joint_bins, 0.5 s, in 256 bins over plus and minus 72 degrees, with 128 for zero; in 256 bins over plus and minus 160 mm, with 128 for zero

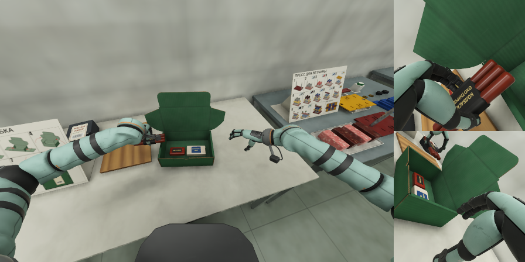R joints 28 63 -32 112 94 -43 -10, 470 -186 940, 20 28 -94, 54 77 34, 70, tips 12 -3 105, 18 80 106, 3 81 105. L joints 47 56 -49 117 59 -100 104, 504 218 932, 6 2 -100, -98 -19 -7, 46, tips 12 -9 105, 18 -67 106, 4 -68 105. Torso joints 282. Base. Head 0 43. Camera 120 0 1409, 67 0 -74, 0 -100 0

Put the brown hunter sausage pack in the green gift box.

128 128 128 128 128 128 128 223 128 128 128 128 128 128 128 128 128 144 93 116 113 127 111 137 98 129 127 128 128 128 128 128 128 128 128 128 128 128 128 128
